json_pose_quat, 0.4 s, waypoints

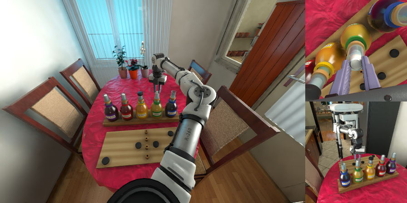R 851 -171 1046, 0 0 -100, -53 -85 0, 21. Base. Head -11 40. Camera 253 -17 1464, 75 -15 -64, -20 -98 0
{"arm": {"position": [0.851, -0.171, 1.046], "rotation": [0.001, -0.961, 0.277, -0.002], "gripper": 0.021}, "base": [0.000, 0.000, 0.000], "head": [-0.199, 0.698]}

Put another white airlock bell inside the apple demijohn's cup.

{"arm": {"position": [0.851, -0.172, 1.046], "gripper": 0.036}}
